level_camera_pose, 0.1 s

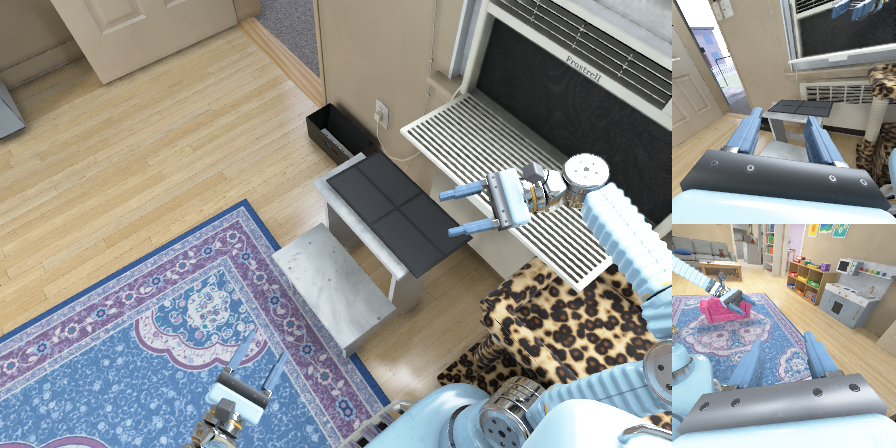R 170 707 430, -97 22 -12, -19 -30 93, 55. L -167 837 230, 42 9 90, 83 38 -42, 60. Camera 1635, -4 86 51, 100 5 0
R543677357403522488481470593055 L458709308542509590583538458060

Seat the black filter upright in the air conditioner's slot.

R540674356404525491480454587049 L465717317551507586574548453056
